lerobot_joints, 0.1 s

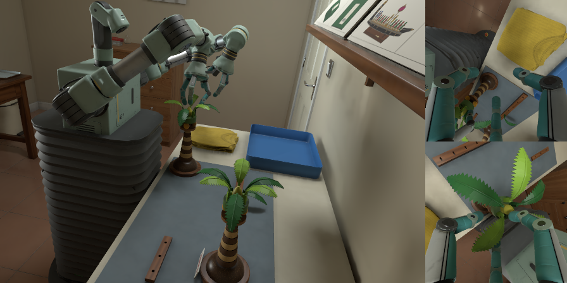R joints 131 -15 -100 83 -93 128 12, 335 81 282, 0 -43 -90, -86 -47 22, 52, tips 0 -34 147, 29 17 147, -29 17 147. L joints 115 49 -89 100 -109 147 59, 383 257 289, -32 -9 -94, 49 83 -25, 70, tips 0 43 146, 37 -21 147, -37 -21 146. Torso joints 310. Base. Camera 571 -990 648, -12 89 -43, 98 18 10
{"right_j1.pos": 131.2, "right_j2.pos": -14.6, "right_j3.pos": -100.0, "right_j4.pos": 83.4, "right_j5.pos": -93.5, "right_j6.pos": 128.5, "right_j7.pos": 12.3, "right_grip.pos": 37, "right_thumb_x.pos": 0.0, "right_thumb_y.pos": -34.5, "right_thumb_z.pos": 146.7, "right_index_x.pos": 29.4, "right_index_y.pos": 17.0, "right_index_z.pos": 146.8, "right_middle_x.pos": -29.3, "right_middle_y.pos": 17.0, "right_middle_z.pos": 146.9, "left_j1.pos": 115.0, "left_j2.pos": 49.3, "left_j3.pos": -88.7, "left_j4.pos": 100.4, "left_j5.pos": -109.1, "left_j6.pos": 146.6, "left_j7.pos": 59.4, "left_grip.pos": 49, "left_thumb_x.pos": 0.0, "left_thumb_y.pos": 42.7, "left_thumb_z.pos": 146.4, "left_index_x.pos": 37.3, "left_index_y.pos": -21.3, "left_index_z.pos": 146.6, "left_middle_x.pos": -37.1, "left_middle_y.pos": -21.3, "left_middle_z.pos": 146.4, "t1.pos": 310.4, "forward.pos": 0.0, "left.pos": 0.0, "turn_left.pos": 0.0}

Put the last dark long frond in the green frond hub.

{"right_j1.pos": 133.4, "right_j2.pos": -16.1, "right_j3.pos": -99.7, "right_j4.pos": 78.7, "right_j5.pos": -94.7, "right_j6.pos": 133.0, "right_j7.pos": 6.7, "right_grip.pos": 47, "right_thumb_x.pos": 0.0, "right_thumb_y.pos": -42.0, "right_thumb_z.pos": 146.7, "right_index_x.pos": 35.6, "right_index_y.pos": 20.8, "right_index_z.pos": 146.7, "right_middle_x.pos": -35.5, "right_middle_y.pos": 20.8, "right_middle_z.pos": 146.8, "left_j1.pos": 115.1, "left_j2.pos": 49.4, "left_j3.pos": -88.7, "left_j4.pos": 100.5, "left_j5.pos": -109.1, "left_j6.pos": 146.7, "left_j7.pos": 59.4, "left_grip.pos": 49, "left_thumb_x.pos": 0.0, "left_thumb_y.pos": 42.6, "left_thumb_z.pos": 146.4, "left_index_x.pos": 37.6, "left_index_y.pos": -21.5, "left_index_z.pos": 146.6, "left_middle_x.pos": -37.7, "left_middle_y.pos": -21.7, "left_middle_z.pos": 146.4, "t1.pos": 309.7, "forward.pos": 0.0, "left.pos": 0.0, "turn_left.pos": 0.0}
